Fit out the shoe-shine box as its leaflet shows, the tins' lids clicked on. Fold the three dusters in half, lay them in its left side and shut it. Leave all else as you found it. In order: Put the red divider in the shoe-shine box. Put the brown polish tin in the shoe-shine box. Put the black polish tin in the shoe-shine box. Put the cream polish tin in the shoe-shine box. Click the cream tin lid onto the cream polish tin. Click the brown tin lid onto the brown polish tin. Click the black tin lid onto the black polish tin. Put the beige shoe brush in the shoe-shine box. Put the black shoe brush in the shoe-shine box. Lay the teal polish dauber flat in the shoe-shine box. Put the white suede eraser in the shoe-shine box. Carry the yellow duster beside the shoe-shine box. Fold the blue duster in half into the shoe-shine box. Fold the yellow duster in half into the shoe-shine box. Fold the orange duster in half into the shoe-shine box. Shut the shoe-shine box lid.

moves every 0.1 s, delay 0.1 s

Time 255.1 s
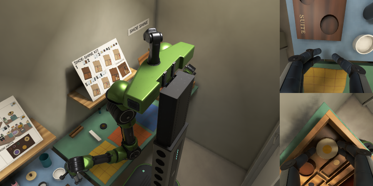C541 R620837673511599500520498402056t500465645i512537646m488538646e570780583 L409823421497600496423501564028t500523645i512479646m488478647e494793454

R501498498
R500496498
R500494498i500507500
R500492498i500507500
R501490498
R501488498
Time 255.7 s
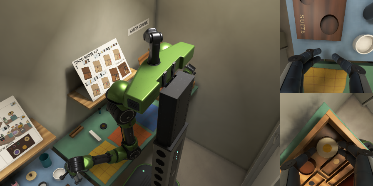C541 R620835673511599500520498402057t500465645i512539647m488538646e570780583 L409823421497600496423501564028t500523645i512479646m488478647e494793454

R501486498
R500488498
R500491498
Ri500503500
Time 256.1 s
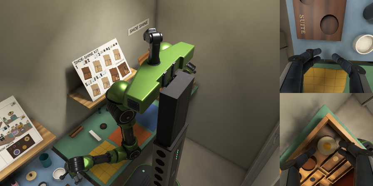C541 R620832673511599500520498402058t500465645i512542646m488538646e570780583 L409823421497600496423501564028t500523645i512479646m488478647e494793454

R500498498t500498500i500497500
Ri500496500
Ri500495500
R500497499t500498500
R497488498
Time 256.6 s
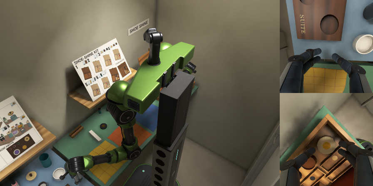C541 R620831673511599500520498402059t500463645i512539646m488538646e570780583 L409823421497600496423501564028t500523645i512479646m488478647e494793454

R492477496500499500500t500497501i500501500m500501500
R478471490500495500500i500501500
R464471483500490500500m500502500
R454477478501484500500t500499500i500501500
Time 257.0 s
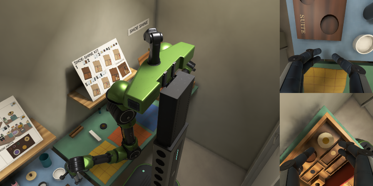C541 R614823670511599501524498403062t500460645i512539646m488539646e567782580 L409823421497600496423501564028t500523645i512479646m488478647e494793454

R450483475501481500500t500499500
R450489474501479500500i500501500
R451492474501478501500t500498500i500502500m500502500
R451495475501478501500
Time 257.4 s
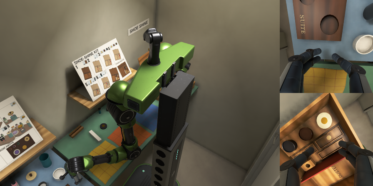C541 R597818662511599505546499411064t500459645i512540646m488540646e560788571 L409823421497600496423501564028t500523645i512479646m488478647e494793454

R451497475501478501500t500498500i500502500
R452498475500478502500
R453499475500478503500m500502500
R455499476500478503500t500499500i500501500
